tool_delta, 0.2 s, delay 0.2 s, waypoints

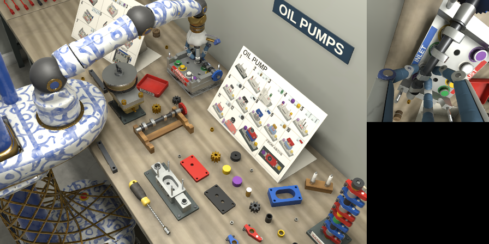R 65 1153 1402, 2 100 1, -84 3 -54, 28, tips 0 -30 146, 15 9 147, -15 9 147. Base. Camera 1236, 0 74 67, 100 -1 0

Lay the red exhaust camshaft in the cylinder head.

R500500500500500500531t500490501i515508500m485508500 B500499500
